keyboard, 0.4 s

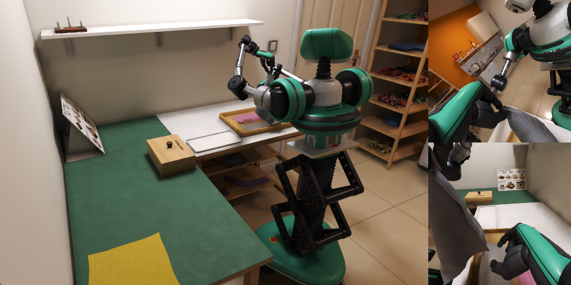R 315 626 1782, 4 79 -61, -100 -1 -8, 17, tips 15 24 124, 15 70 125, 7 44 74, -10 40 66, -22 39 60. L 323 442 1707, 29 96 -6, -93 30 20, 0, tips 15 -37 125, 17 -50 125, 6 -45 63, -11 -43 56, -22 -42 51. Base. Camera 815, 0 47 88, 100 0 0

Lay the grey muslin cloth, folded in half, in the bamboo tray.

R> d6 f2 s14 x1
